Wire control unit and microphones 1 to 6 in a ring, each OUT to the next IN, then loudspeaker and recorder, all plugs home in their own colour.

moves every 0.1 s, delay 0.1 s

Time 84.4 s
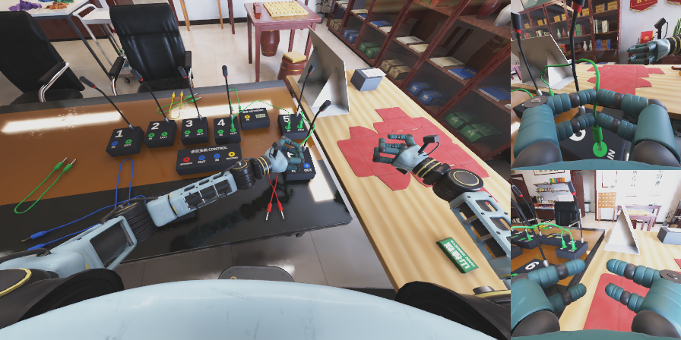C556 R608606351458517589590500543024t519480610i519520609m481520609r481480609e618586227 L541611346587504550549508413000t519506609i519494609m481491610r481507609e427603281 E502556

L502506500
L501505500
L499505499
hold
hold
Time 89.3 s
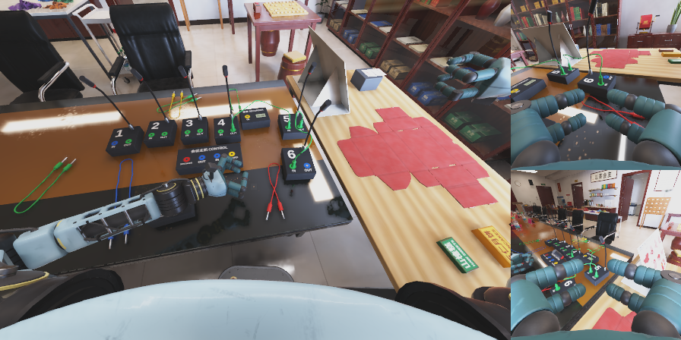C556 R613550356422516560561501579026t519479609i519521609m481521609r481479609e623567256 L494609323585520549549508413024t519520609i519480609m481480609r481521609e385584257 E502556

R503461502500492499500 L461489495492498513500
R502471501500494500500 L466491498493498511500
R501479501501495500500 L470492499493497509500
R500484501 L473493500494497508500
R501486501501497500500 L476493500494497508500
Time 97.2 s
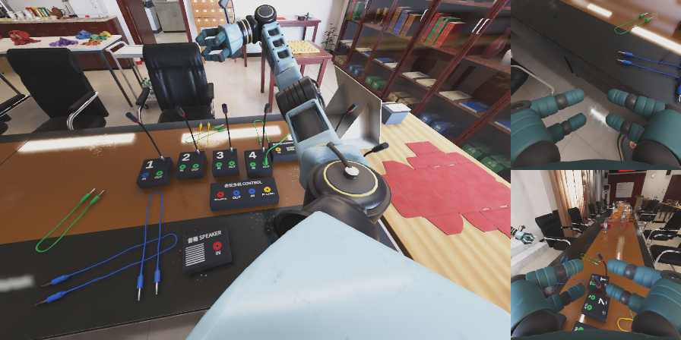C549 R463537399410523464463500593026t519479609i519521609m481521609r481479609e530551350 L375602205452570553573500568024t519520609i519479609m481480609r481521609e452562118 E445549

R542525534504526484500
R544526536503527483500
R545527537502527482500
R546527538501528482500
R547527539500528482500
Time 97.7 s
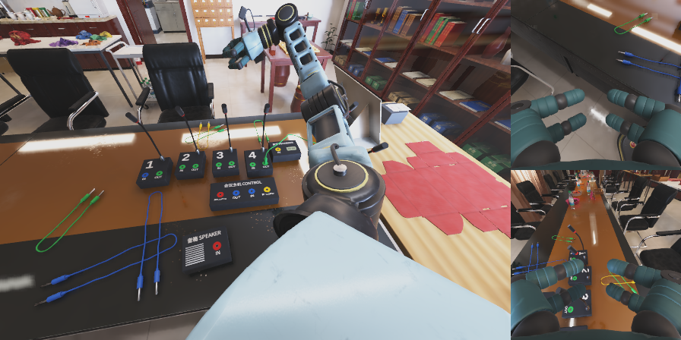C549 R480548413410544497498501600026t519479609i519521609m481521609r481479609e546556348 L375602205451570553573500568024t519520609i519479609m481480609r481521609e452562118 E445549

R547528539499528482500
R546530539497528482500
R542536538495528481500
R537542535494528481500
R527553530492526481500
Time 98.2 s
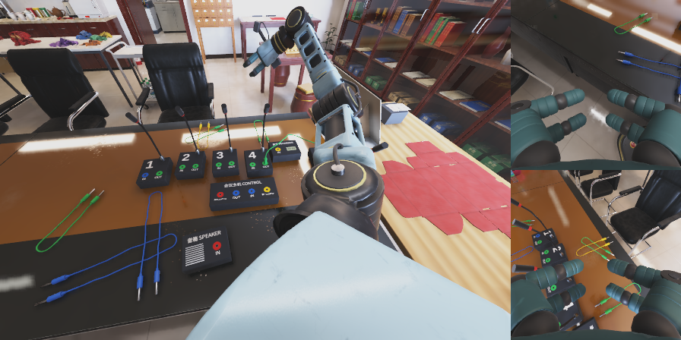C549 R498561430429565526535501594026t519479609i519521609m481521609r481479609e553554346 L375602206451570553573500568024t519520609i519479609m481480609r481521609e452562118 E445549

R518563526491524481500
R509571520490523483500
R504576516491522485500
R502580511492521489500e489516501
R502582508495520492500
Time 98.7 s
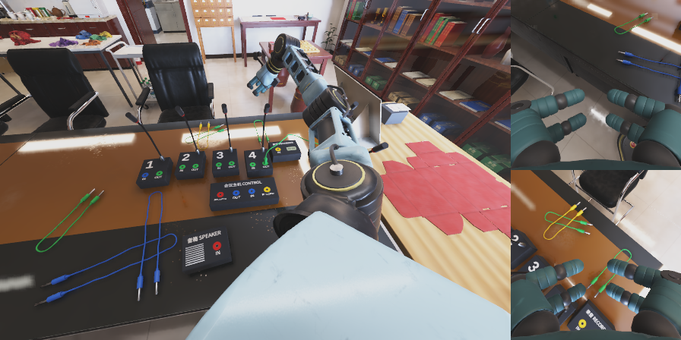C549 R505588440456583535563501577026t519479609i519521609m481521609r481479609e548558348 L375602205451570553573500568024t519520609i519479609m481480609r481521609e452562118 E445549

R502582504499519498500
R502580502504517503500
R502574499510513508500
R502565498514509512500
R501551496515505512500
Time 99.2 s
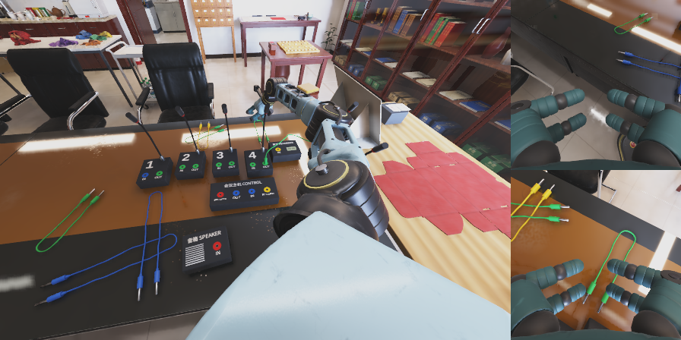C549 R506619442465581547580499561026t519479609i519521609m481521609r481479609e551566346 L375602205452570553573500568024t519520609i519479609m481480609r481521609e452562118 E445549

R501538496514503511500
R501526497511501508500
R501517498507501506500
R501509498
hold
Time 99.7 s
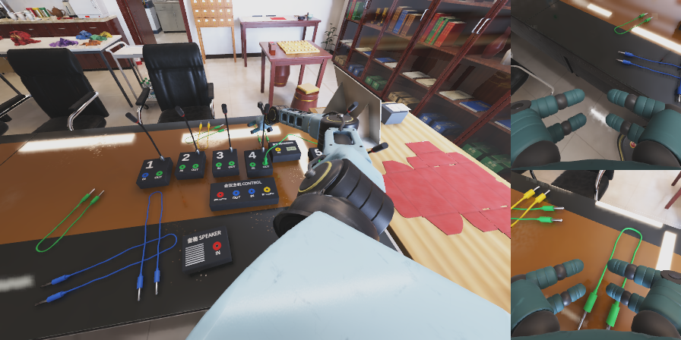C549 R506632442458568560582500558026t519479609i519521609m481521609r481479609e558570342 L375602205451570553573500568024t519520609i519479609m481480609r481521609e452562118 E445549

R501501499501500501500
R501499499
hold
hold
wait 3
R500508501
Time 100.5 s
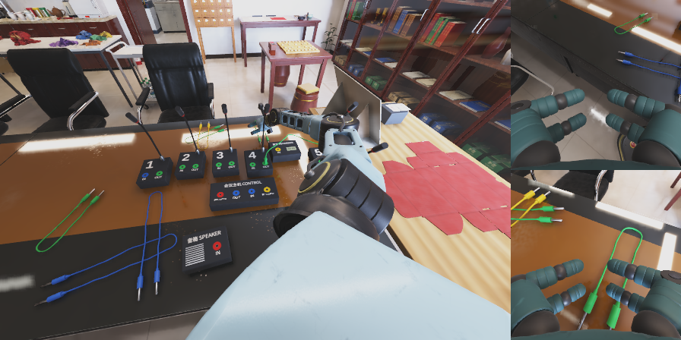C549 R506633442457567561582500557026t519479609i519521609m481521609r481479609e558571342 L375602205451570553573500568024t519520609i519479609m481480609r481521609e452562118 E445549

R500516503
R500524503
R500527502
R500525501
R500520500
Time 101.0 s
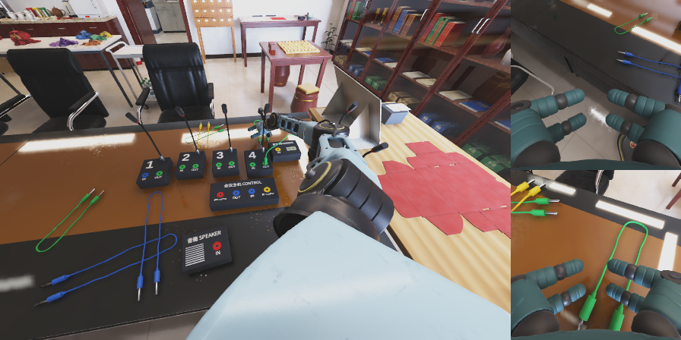C549 R506640443457567561582500558026t519479609i519521609m481521609r481479609e554576342 L375602205451570553573500568024t519520609i519479609m481480609r481521609e452562118 E445549

R500514499
R501509499
hold
hold
hold
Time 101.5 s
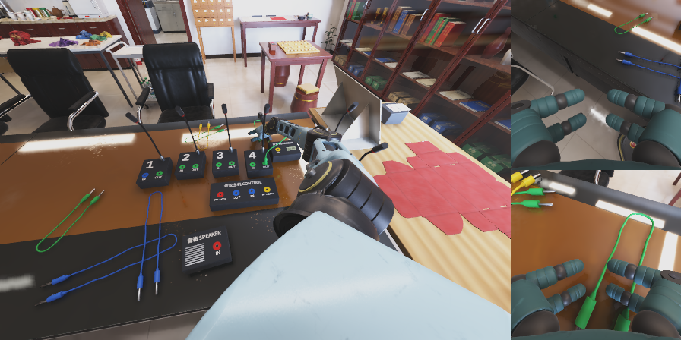C549 R506645443457567561582500557026t519479609i519521609m481521609r481479609e550580342 L375602205451570553573500568024t519520609i519479609m481480609r481521609e452562118 E445549

Rt500505500i500495500m500495500r500505500
hold
Rt500505500
Rt500505500i500495500m500495500r500505500
Rt500505500i500495500m500496500r500505500
Rt500505500i500495500m500496500
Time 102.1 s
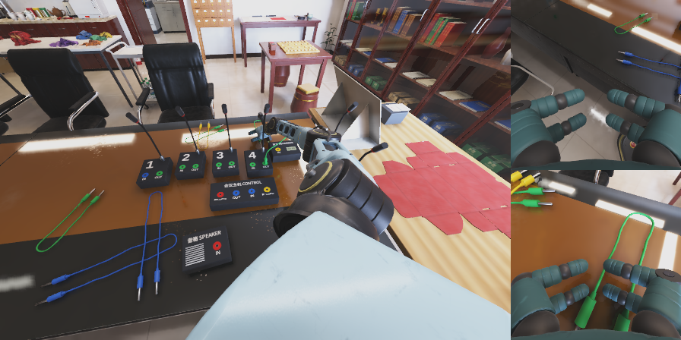C549 R506645443457567561582500557015t519484609i519516609m481516609r481484609e550580342 L375602206451570553573500568024t519520609i519479609m481480609r481521609e452562118 E445549

Rt500505500i500495500m500496500r500504500
Rt500505500i500495500m500496501r500504501
R500500499t500505500i500495500m500496501r500504501
Rt500505500i500495500m500496501r500504501
Rt500505500i500495500m500495500r500499500
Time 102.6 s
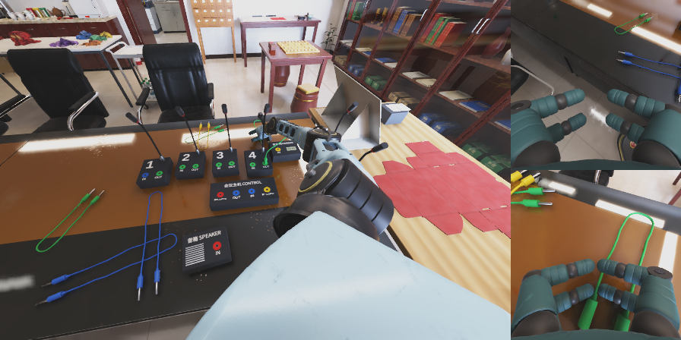C549 R506645443457567561582500557000t519492609i519508609m481510609r481490609e550580342 L375602206451570553573500568024t519520609i519479609m481480609r481521609e452562118 E445549

Rt500505500i500495500m500495500r500499500
Rt500505500i500494500m500495500
Rt500505499i500494499m500495500
Rt500502498i500497497m500498499r500502499
Rt500505495i500492493m500495496r500507496
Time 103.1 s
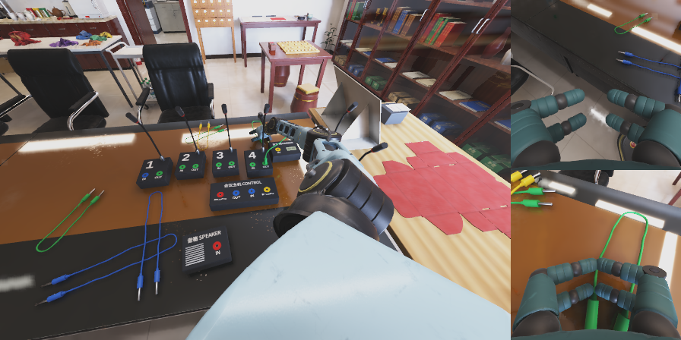C549 R506645443457567561582500558000t519495612i519507612m481506610r481489609e550580342 L375602206451570553573500568024t519520609i519479609m481480609r481521609e452562118 E445549

Rt500508492i500488489m500491492r500511493
Rt500510491i500485487m500488489r500513490
Rm500488490r500512491
Rt500509493r500511492
hold
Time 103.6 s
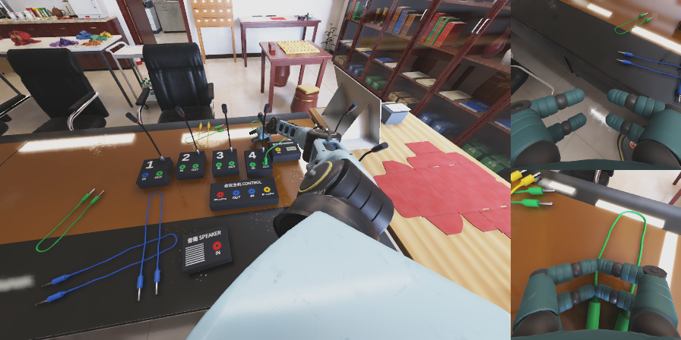C549 R506645443457567561582500558000t519496610i519506610m481505608r481492608e550580342 L375602206451570553573500568024t519520609i519479609m481480609r481521609e452562118 E445549

hold
R501490500
R501477500
R500459500498500498500
R499445498494500496500
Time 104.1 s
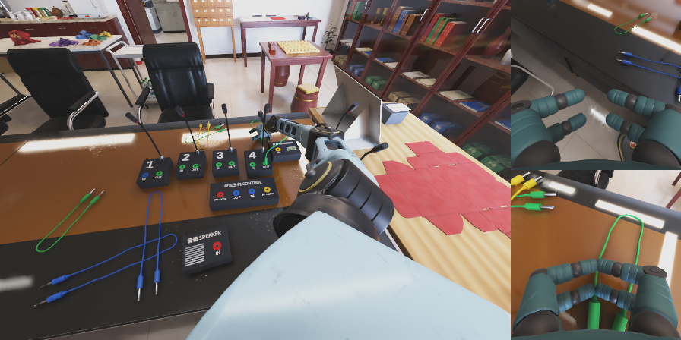C549 R506642443458567561582500557000t519496610i519506610m481505609r481491608e551579341 L375602205451570553573500568024t519520609i519479609m481480609r481521609e452562118 E445549

R499436497488499491500
R499433497483497487500
R500428496482493486500
R500423496485489489500
R499418494492484494500
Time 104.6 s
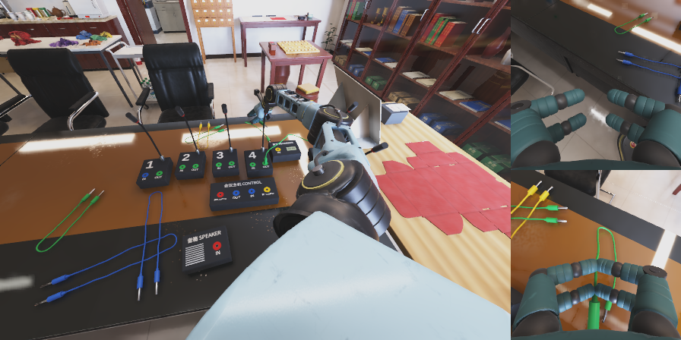C549 R505617442465582546579499561000t519496610i519506610m481505609r481491608e552568345 L375602205451570553573500568024t519520609i519479609m481480609r481521609e452562118 E445549

R499415492498481499500
R499415489503479504500e501473503
R500415486507479508500
R500415483509480512500
R500415480509481514500
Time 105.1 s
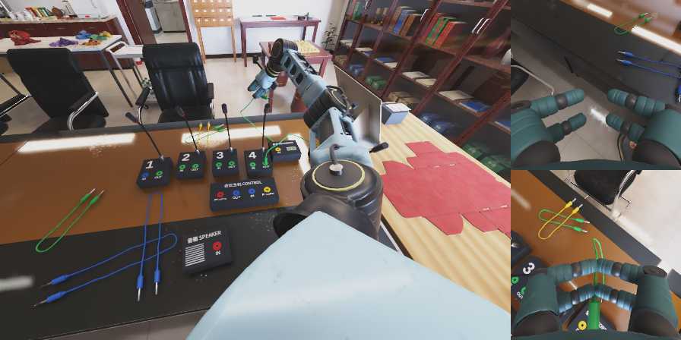C549 R504585439454581536562500579000t519496610i519506610m481505609r481491608e549558347 L375602205451570553573500568024t519520609i519479609m481480609r481521609e452562118 E445549

R498415477508484513500
R496415474506487510500
R493416471504490507500
R491418468502493504500
R491424460501495502500
